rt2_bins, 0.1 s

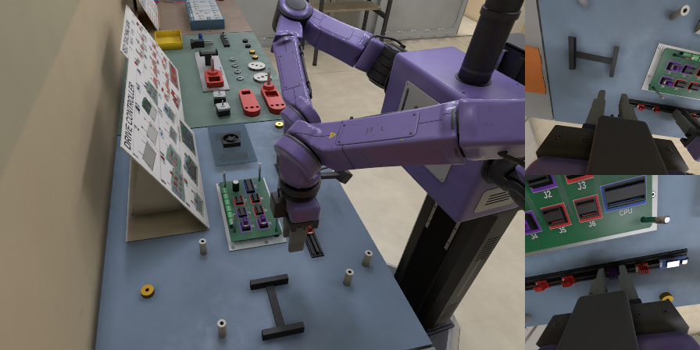R 375 -121 29, 0 0 -100, -11 -99 0, 25. L 480 119 132, 0 0 -100, -9 -100 0, 27. Base. Camera 707 562 696, -26 -72 -64, -95 32 3

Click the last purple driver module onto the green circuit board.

0 128 128 128 128 128 128 255 128 128 128 128 128 128 182 128 128 128
